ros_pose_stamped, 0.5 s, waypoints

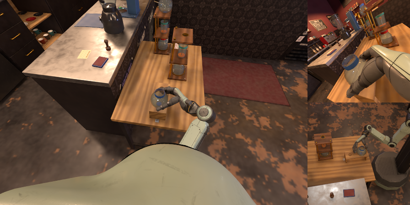R 533 116 136, -16 89 -42, 98 18 0, 115, tips 19 -13 148, 28 122 150, 5 126 150, -16 126 145. Camera 99 21 735, 55 17 -82, 29 -96 0
pose: {position: {x: 0.5331, y: 0.1163, z: 0.1365}, orientation: {x: -0.541, y: -0.648, z: -0.344, w: 0.412}}
gripper: {position: 0.1152}
thumb: {thumb_x: 0.0194, thumb_y: -0.0128, thumb_z: 0.1475}
index: {index_x: 0.0276, index_y: 0.1224, index_z: 0.1500}
middle: {middle_x: 0.0049, middle_y: 0.1260, middle_z: 0.1501}
ring: {ring_x: -0.0162, ring_y: 0.1263, ring_z: 0.1450}

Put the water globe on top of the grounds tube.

pose: {position: {x: 0.5330, y: 0.1170, z: 0.1360}, orientation: {x: -0.542, y: -0.647, z: -0.345, w: 0.411}}
gripper: {position: 0.1071}
thumb: {thumb_x: 0.0194, thumb_y: -0.0088, thumb_z: 0.1485}
index: {index_x: 0.0276, index_y: 0.1184, index_z: 0.1500}
middle: {middle_x: 0.0049, middle_y: 0.1209, middle_z: 0.1501}
ring: {ring_x: -0.0162, ring_y: 0.1203, ring_z: 0.1450}
